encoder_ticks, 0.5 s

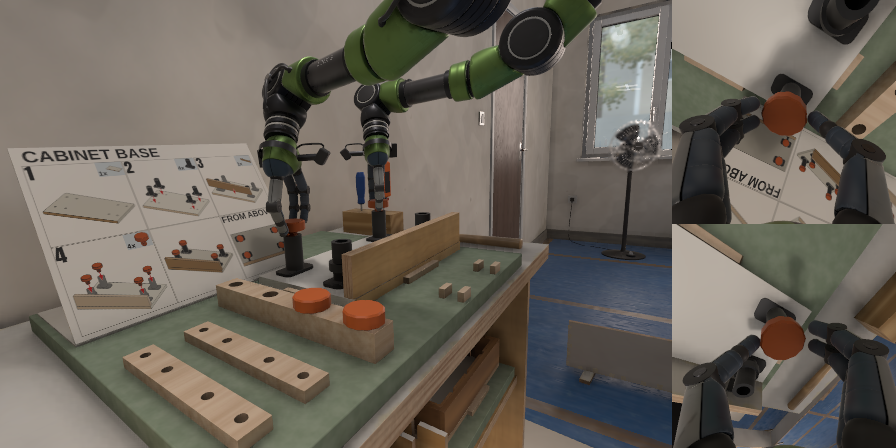R joints -5 39 47 27 -102 60, 666 -143 963, 10 -12 -99, 60 -79 15, 53, tips 0 -35 145, 12 35 146, -12 35 146. L joints -10 39 47 -27 -103 -59, 665 148 962, 6 -14 -99, -38 91 -15, 53, tips 0 35 145, 12 -34 146, -12 -35 146. Torso joints 782. Base. Camera 168 610 1077, 63 -75 -18, -77 -64 -6
1995,2492,2586,2352,882,2725,53,0,-35,145,12,35,146,-12,35,146,1932,2491,2585,1743,879,1375,53,0,35,145,12,-34,146,-12,-35,146,782,0,0,2048

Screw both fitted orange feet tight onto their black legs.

1954,2553,2473,1993,763,1950,54,0,-36,145,12,35,146,-12,35,146,1972,2557,2467,2103,761,2152,53,0,35,145,12,-34,146,-12,-34,146,782,0,0,2048
